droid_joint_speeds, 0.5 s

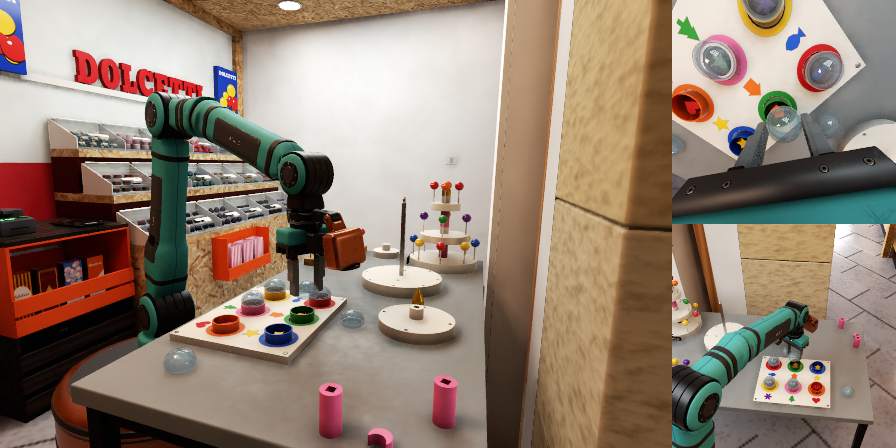R joints 1 5 105 0 70 10, 691 -13 859, 0 1 -100, 20 98 1, 46. Camera 1221 -545 1101, -64 75 -15, 76 65 1

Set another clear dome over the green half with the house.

[0.01, 0.00, 0.02, 0.00, -0.02, -0.01, 0.61]
